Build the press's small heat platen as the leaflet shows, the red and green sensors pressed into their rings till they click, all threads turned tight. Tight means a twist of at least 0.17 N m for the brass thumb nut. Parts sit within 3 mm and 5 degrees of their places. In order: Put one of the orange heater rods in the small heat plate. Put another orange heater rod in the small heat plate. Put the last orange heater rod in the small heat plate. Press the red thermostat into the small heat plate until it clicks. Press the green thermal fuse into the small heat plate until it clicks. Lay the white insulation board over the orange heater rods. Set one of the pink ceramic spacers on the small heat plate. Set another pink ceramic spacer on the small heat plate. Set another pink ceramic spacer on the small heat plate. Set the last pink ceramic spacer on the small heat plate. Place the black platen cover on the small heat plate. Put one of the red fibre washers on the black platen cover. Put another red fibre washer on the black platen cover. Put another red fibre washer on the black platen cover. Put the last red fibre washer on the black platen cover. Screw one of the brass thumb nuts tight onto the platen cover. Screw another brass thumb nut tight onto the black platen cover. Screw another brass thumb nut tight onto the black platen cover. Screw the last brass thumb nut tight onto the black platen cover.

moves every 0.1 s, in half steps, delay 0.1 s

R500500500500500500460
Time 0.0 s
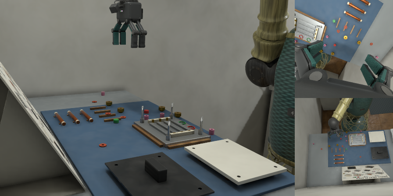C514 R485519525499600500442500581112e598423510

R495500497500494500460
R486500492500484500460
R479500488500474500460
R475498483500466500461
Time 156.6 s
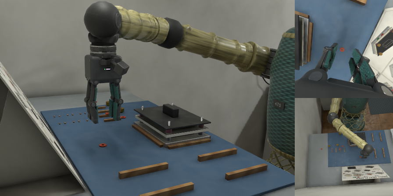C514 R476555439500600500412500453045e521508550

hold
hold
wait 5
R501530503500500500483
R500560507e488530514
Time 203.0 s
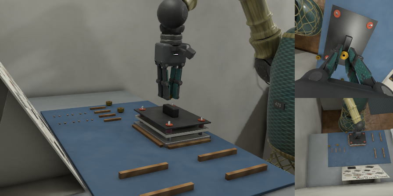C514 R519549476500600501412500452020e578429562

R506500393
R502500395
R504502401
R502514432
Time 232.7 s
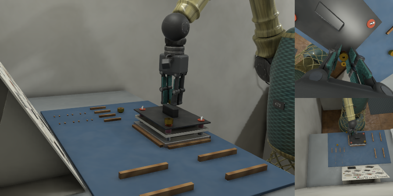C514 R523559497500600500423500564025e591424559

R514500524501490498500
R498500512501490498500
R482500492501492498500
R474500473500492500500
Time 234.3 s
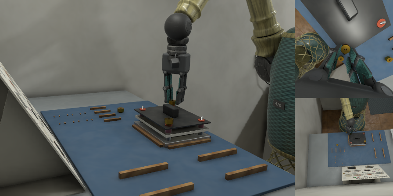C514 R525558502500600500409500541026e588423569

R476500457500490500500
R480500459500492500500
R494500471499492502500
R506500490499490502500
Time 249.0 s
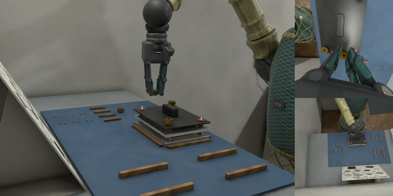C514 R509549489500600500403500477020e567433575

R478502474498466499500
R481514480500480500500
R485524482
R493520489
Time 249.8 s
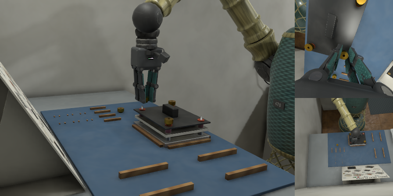C514 R501552481500600500412500452020e558440572

hold
hold
R495510513
R489520524
R490520522
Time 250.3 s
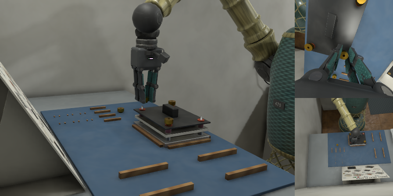C514 R501553482500600500412500452020e558441572

R495516513
R500516504
R500516500
R500510500
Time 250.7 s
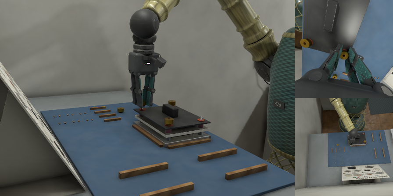C514 R499557485500600500412500453020e556442574

hold
hold
R501504498
R501506498500506500500
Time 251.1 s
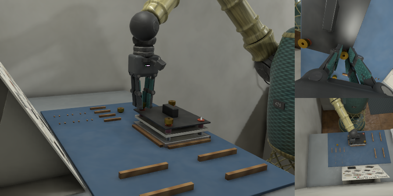C514 R499558485500600500412500452020e556442573

R501506498500546500500
R501506498500588500500
R501506498502606501500
R501506498502612501500
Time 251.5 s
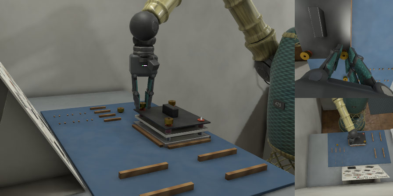C514 R499558485500600500400500494020e560439568

R501506498502612501500
R501506498502612501500
R501506498502612501500
R501506498502604501500
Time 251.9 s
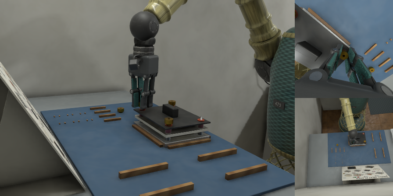C514 R499558485500600499428500570020e573435553

R501506498502566501500
hold
hold
R501506498501502498500
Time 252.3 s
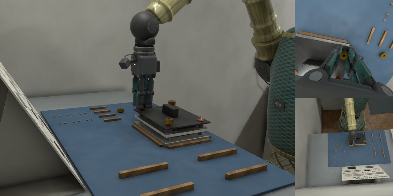C514 R499558485499600500460500592020e581434543

hold
hold
R499506502500500500510
R495504504500500500505
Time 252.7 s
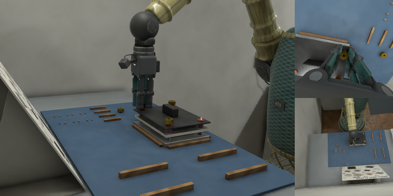C514 R499559485500600500461500592021e581434543

R479502497500496500500
R468498487500492500500
R477498484500492500500
R496498486500492500500
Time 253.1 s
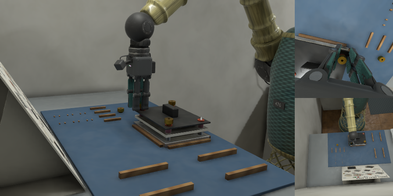C514 R495559484500600500458500591026e578436543

R522498499500490500500
R537498512500490500500
R545498519500492500500
R542498519498492499500
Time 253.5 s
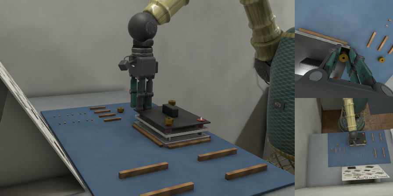C514 R499559485500600500451500587026e579435544

R524500518498490499500
R503500511500490500500
R481498496500492500500
R466500483500492500500
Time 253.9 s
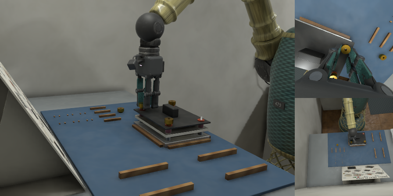C514 R503559488499600500445500584026e581432548

R460500477500492500500
R464500475500492500500
R480500479500490500500
R500500488500490500500
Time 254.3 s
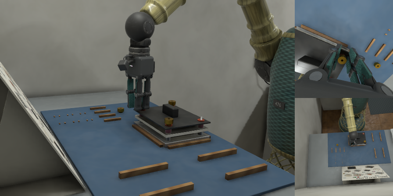C514 R495559483500600500440500580025e575436546

R521500503499492502500
R533498519499492502500
R540498527500490500500
R537498528500492500500
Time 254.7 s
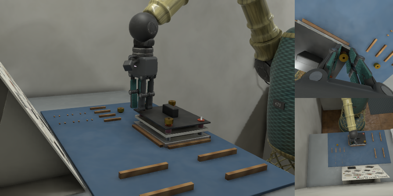C514 R499559485499600500435500576026e576435548

R519498523501492498500
R500498512501490498500
R481500494501492498500
R469502478500492500500
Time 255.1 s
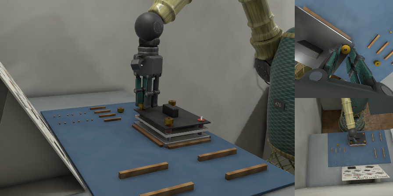C514 R502559489500600500430500571026e577432552

R465502468500492500500
R469500469500492500500
R484500475499492502500
R501500487499490502500
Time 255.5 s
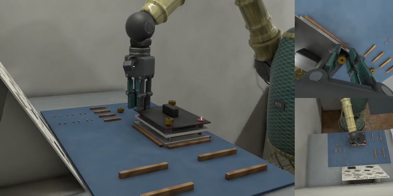C514 R496559482500600500425500566026e572437550

R518500508500490500500
R529498526500492500500
R533498535500492500500
R529498535500492500500
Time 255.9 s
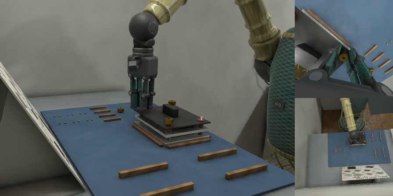C514 R499559485500600500421500561026e573435552

R513500526500492500500
R498500512500492500500
R484500491501490498500
R475500472501490498500
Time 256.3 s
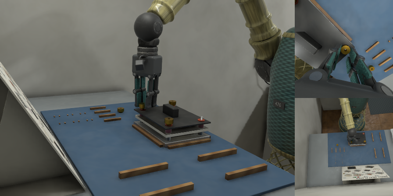C514 R501559489499600500417500556026e574433557

R471500463500492500500
R473500462499492502500
R488498472499492502500
R502500488499492502500
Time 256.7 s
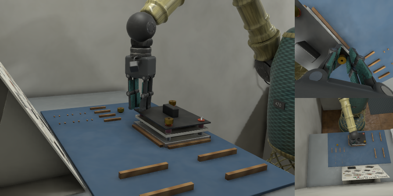C514 R497559482500600500413500549026e569437553

R516500512499492502500
R523498532500490500500
R525498542501490498500
R521498540500492500500
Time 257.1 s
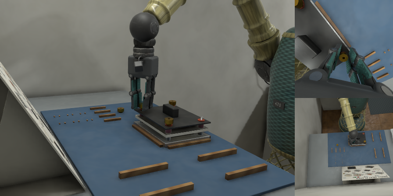C514 R500559485500600500410500543025e570436556

R507498527500492500500
R494498510501492498500
R485500487501492498500
R479500468500492500500
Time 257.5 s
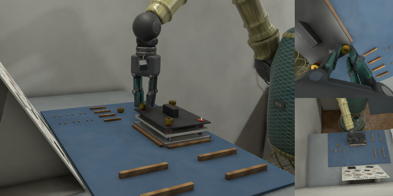C514 R501559489500600500407500537026e570434561

R479500456500490500500
R480500459501492503500
R494500471499492502500
R507498488499492502500
